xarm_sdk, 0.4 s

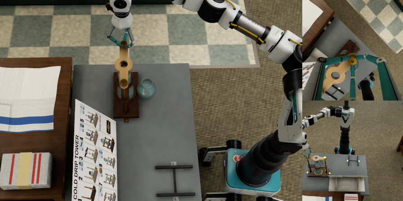R 736 -306 312, 0 0 -100, -93 -36 0, 22, tips 0 -18 198, 16 8 198, -15 9 198. Camera 561 590 1614, 2 -44 -90, -99 -10 3
arm.set_servo_cartesian([736.0, -305.5, 312.4, -179.8, 0.1, -68.8])
arm.set_gripper_position(108)
arm.move_thumb(0.0, -17.6, 198.0)
arm.move_index(15.7, 7.9, 198.4)
arm.move_middle(-14.8, 9.1, 198.5)

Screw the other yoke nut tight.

arm.set_servo_cartesian([736.3, -305.2, 311.9, -180.0, 0.1, -135.8])
arm.set_gripper_position(37)
arm.move_thumb(0.0, 1.3, 191.9)
arm.move_index(-10.8, -4.7, 187.4)
arm.move_middle(8.2, -8.4, 187.4)
